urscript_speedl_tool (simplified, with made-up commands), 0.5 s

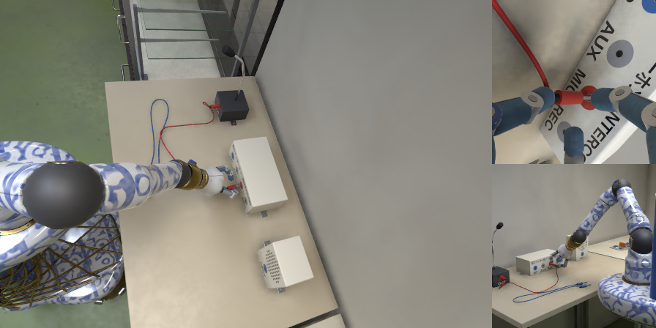R 156 842 342, 68 70 21, 68 -71 19, 35, tips 0 -27 148, 22 12 147, -22 12 147. Base. Camera 903, 22 87 44, 97 -25 0

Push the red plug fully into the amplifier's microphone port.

speedl(in_tool([0.001, -0.009, -0.010, 0.00, 0.00, 0.00]), a=5)
rq_move(215)
set_thumb([0.000, 0.017, -0.007])
set_index([0.000, 0.000, 0.000])
set_middle([0.000, 0.000, 0.000])
set_base([0.000, 0.000, 0.000])
